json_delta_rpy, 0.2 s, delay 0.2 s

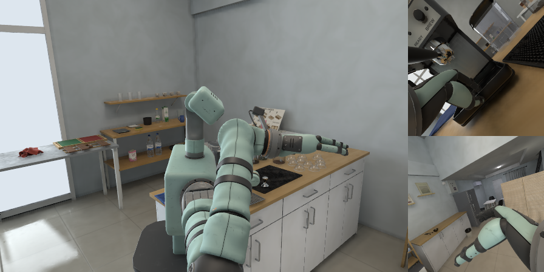R 307 -296 593, 76 53 -38, 63 -76 19, 81, tips 13 -10 103, 18 89 104, 3 90 105. L 231 737 40, -29 37 -88, 52 -71 -47, 0, tips 12 -33 104, 20 -45 105, 5 -45 105. Base. Camera 29 -905 784, 1 97 -24, 100 -2 -3

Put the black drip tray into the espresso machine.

{"left": {"grip": 0.14, "thumb": {"thumb_x": 0.0, "thumb_y": 5.1, "thumb_z": 0.1}, "index": {"index_x": -0.1, "index_y": -6.0, "index_z": 0.1}, "middle": {"middle_x": -0.1, "middle_y": -6.1, "middle_z": 0.1}}}
